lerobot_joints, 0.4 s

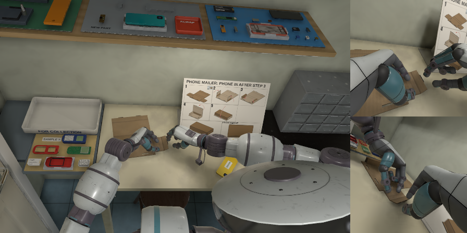R joints 88 37 -94 111 13 -30 60, 670 110 42, 28 34 -90, 57 69 44, 8, tips 21 38 154, 23 78 155, 9 54 93. L joints 27 38 -12 113 53 -53 43, 663 187 20, 7 -70 -71, -99 -11 1, 12, tips 23 -36 152, 23 -83 154, 9 -54 91. Torso joints 489. Base. Camera -101 236 1122, 65 -10 -75, -2 -99 11
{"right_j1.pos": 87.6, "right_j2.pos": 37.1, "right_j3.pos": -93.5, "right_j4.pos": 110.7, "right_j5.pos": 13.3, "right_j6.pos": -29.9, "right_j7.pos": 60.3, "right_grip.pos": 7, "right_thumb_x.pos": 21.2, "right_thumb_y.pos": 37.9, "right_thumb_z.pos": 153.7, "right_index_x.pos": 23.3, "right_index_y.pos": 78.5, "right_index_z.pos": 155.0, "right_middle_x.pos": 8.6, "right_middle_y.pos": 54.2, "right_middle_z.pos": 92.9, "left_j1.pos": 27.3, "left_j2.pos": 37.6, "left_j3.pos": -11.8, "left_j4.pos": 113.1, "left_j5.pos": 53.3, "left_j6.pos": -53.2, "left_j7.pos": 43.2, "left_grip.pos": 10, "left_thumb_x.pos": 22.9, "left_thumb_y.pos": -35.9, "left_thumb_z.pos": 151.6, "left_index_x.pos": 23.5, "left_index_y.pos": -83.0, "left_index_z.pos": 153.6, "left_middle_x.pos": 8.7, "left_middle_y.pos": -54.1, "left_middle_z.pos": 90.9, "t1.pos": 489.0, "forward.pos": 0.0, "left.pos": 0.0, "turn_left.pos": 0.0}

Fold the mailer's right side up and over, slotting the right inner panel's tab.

{"right_j1.pos": 82.4, "right_j2.pos": 38.5, "right_j3.pos": -89.3, "right_j4.pos": 112.6, "right_j5.pos": 6.6, "right_j6.pos": -30.4, "right_j7.pos": 62.3, "right_grip.pos": 7, "right_thumb_x.pos": 21.5, "right_thumb_y.pos": 38.5, "right_thumb_z.pos": 153.4, "right_index_x.pos": 23.1, "right_index_y.pos": 78.2, "right_index_z.pos": 155.0, "right_middle_x.pos": 8.3, "right_middle_y.pos": 54.2, "right_middle_z.pos": 93.3, "left_j1.pos": 27.4, "left_j2.pos": 38.4, "left_j3.pos": -12.7, "left_j4.pos": 113.1, "left_j5.pos": 55.7, "left_j6.pos": -53.5, "left_j7.pos": 41.0, "left_grip.pos": 5, "left_thumb_x.pos": 22.2, "left_thumb_y.pos": -38.4, "left_thumb_z.pos": 151.7, "left_index_x.pos": 23.6, "left_index_y.pos": -77.7, "left_index_z.pos": 153.6, "left_middle_x.pos": 8.7, "left_middle_y.pos": -54.0, "left_middle_z.pos": 84.2, "t1.pos": 488.4, "forward.pos": -0.1, "left.pos": 0.0, "turn_left.pos": 0.0}
